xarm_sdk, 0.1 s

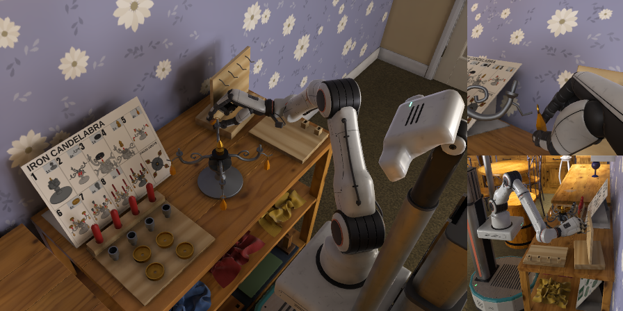R 711 -140 104, 50 64 -58, 66 16 74, 5, tips 22 48 177, 22 84 178, 10 64 89, -15 60 80, -31 59 72. Base. Camera -103 727 1154, 44 -53 -72, -76 -65 1
arm.set_servo_cartesian([711.0, -140.4, 103.6, 128.4, -20.0, 126.9])
arm.set_gripper_position(31)
arm.move_thumb(22.0, 47.8, 176.7)
arm.move_index(22.4, 84.2, 177.8)
arm.move_middle(9.7, 64.0, 89.1)
arm.move_ring(-14.6, 60.3, 79.5)
arm.move_little(-31.1, 59.0, 71.9)
base.move(0.0, 0.0, 0.0)

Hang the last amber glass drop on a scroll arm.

arm.set_servo_cartesian([710.8, -140.4, 103.7, 128.4, -20.0, 126.8])
arm.set_gripper_position(0)
arm.move_thumb(24.1, 57.7, 174.3)
arm.move_index(22.7, 76.0, 175.7)
arm.move_middle(9.6, 64.1, 89.3)
arm.move_ring(-15.0, 60.8, 79.3)
arm.move_little(-30.2, 58.7, 72.3)
